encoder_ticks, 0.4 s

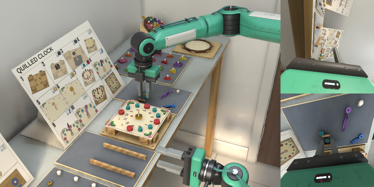R joints 82 27 -87 79 83 -88 143, 677 -136 32, 0 -1 -100, -100 1 0, 22. L joints -10 33 -36 137 -56 -52 158, 476 188 59, 100 1 1, -1 0 100, 44. Torso joints 547. Base. Camera 207 874 768, 36 -75 -55, -91 -42 -3
2979,2357,1062,2952,2987,1042,3673,22,1938,2419,1643,3605,1411,1455,3849,44,547,0,0,2048

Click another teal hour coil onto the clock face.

2969,2356,1060,2949,2980,1051,3671,22,1938,2419,1643,3605,1411,1455,3849,44,547,0,0,2048
